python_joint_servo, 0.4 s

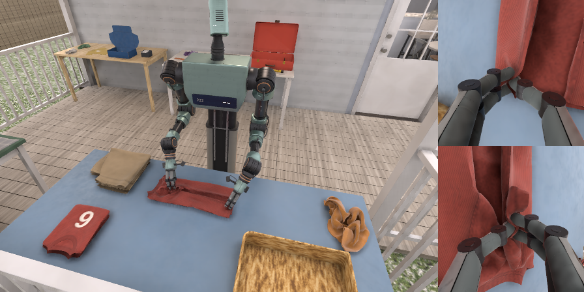R joints -34 -2 119 18 -48 -14, 366 -176 827, 60 24 -76, 79 0 62, 0, tips 0 -3 145, 12 7 147, -12 9 145. L joints -20 -1 109 25 -60 -14, 418 144 816, 49 -38 -79, -85 0 -53, 0, tips 0 5 146, 12 -3 147, -12 -3 147. Torso joints 797. Base. Camera 1190 249 1761, -79 -16 -59, -21 98 1
right.servo_j([-0.601, -0.033, 2.080, 0.310, -0.843, -0.239])
right.gripper.move(0.000)
right.move_thumb(0.000, -0.003, 0.145)
right.move_index(0.012, 0.007, 0.147)
right.move_middle(-0.012, 0.009, 0.145)
left.servo_j([-0.349, -0.019, 1.907, 0.440, -1.054, -0.247])
left.gripper.move(0.000)
left.move_thumb(0.000, 0.005, 0.146)
left.move_index(0.012, -0.003, 0.147)
left.move_middle(-0.012, -0.003, 0.147)
torso.move(0.797)
base.move(0.000, 0.000, 0.000)

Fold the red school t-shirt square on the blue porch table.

right.servo_j([-0.582, -0.026, 2.065, 0.311, -0.846, -0.232])
right.move_thumb(0.000, 0.029, 0.122)
right.move_index(0.012, -0.020, 0.131)
right.move_middle(-0.012, -0.012, 0.133)
left.servo_j([-0.344, 0.007, 1.902, 0.461, -1.049, -0.238])
left.move_thumb(0.000, -0.029, 0.121)
left.move_index(0.012, 0.024, 0.130)
left.move_middle(-0.012, 0.026, 0.129)
